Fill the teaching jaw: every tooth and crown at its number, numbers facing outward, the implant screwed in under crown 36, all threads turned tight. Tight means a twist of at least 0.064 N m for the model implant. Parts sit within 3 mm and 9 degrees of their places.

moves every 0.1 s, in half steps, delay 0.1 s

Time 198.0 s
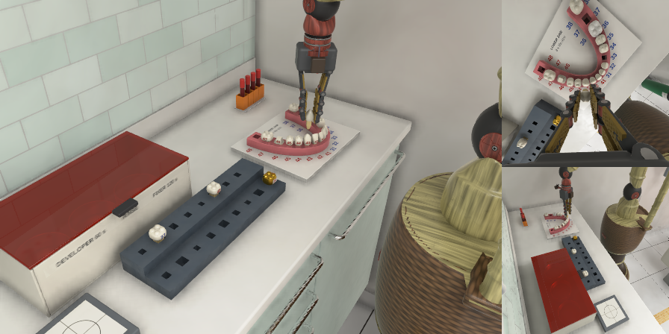C536 R544644514499600499600501504020e594507450

R562502584503492498500
R549508567503494498500
R530518538
R513524513502498499500
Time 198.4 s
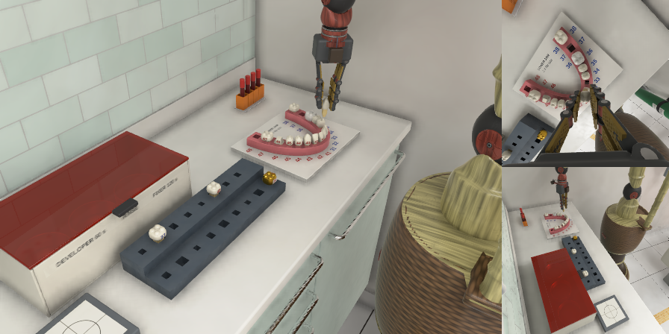C536 R555646530499600500600501510020e596509458

R502518499
hold
hold
hold
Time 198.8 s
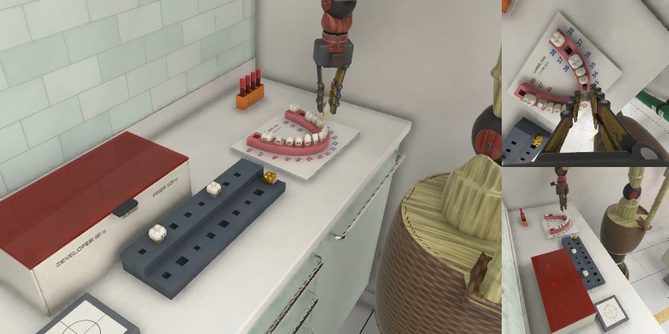C536 R556649531500600500599500510020e595511461

hold
hold
R500498496
hold
R500498496
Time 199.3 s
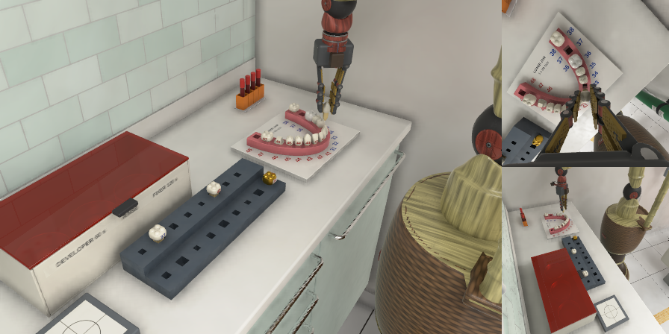C536 R556649530500600500599500510020e595511461

hold
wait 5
R499502498
R499508498
R501518497
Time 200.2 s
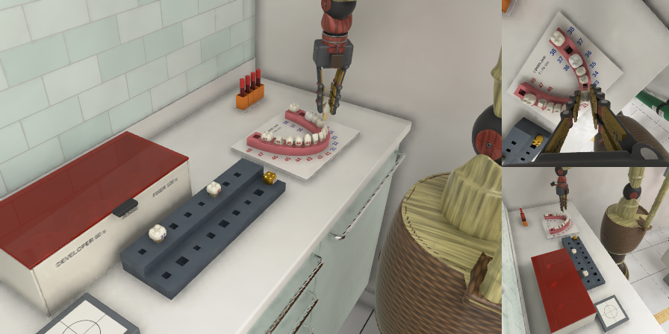C536 R556649530500600500599500510020e595511461

R501524497
R501528497
R501528497
R501524497
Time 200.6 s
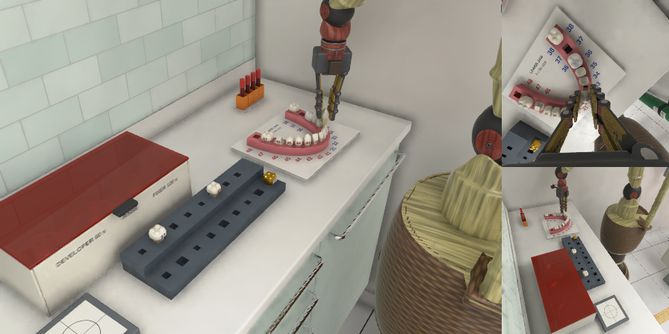C536 R555655530500600500599500510020e594513464

R501520497
R502522499
R502526499
R502524499
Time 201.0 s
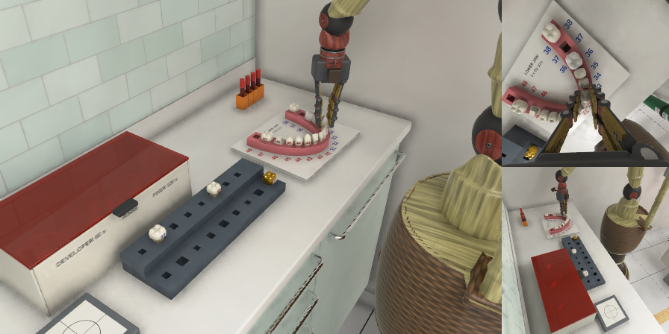C536 R555660530500600500599500510020e592515466

R501516497
R501508497
R501504497
hold
